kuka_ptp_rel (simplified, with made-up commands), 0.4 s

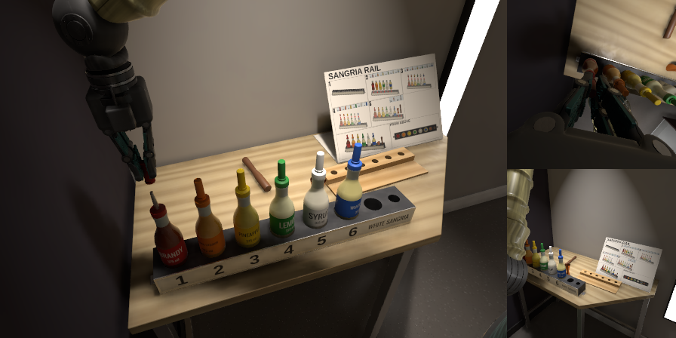R joints 140 -9 45 88 -25 -59 72, 678 225 318, 0 0 -100, -30 -96 0, 10. Torso joints 603. Camera 208 276 623, 68 -40 -61, -55 -84 -6

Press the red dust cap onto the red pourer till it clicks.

PTP_REL {A1 -0.28, A2 -0.10, A3 0.01, A4 -0.11, A5 -0.17, A6 0.12, A7 0.12}
GRIP(0.0)
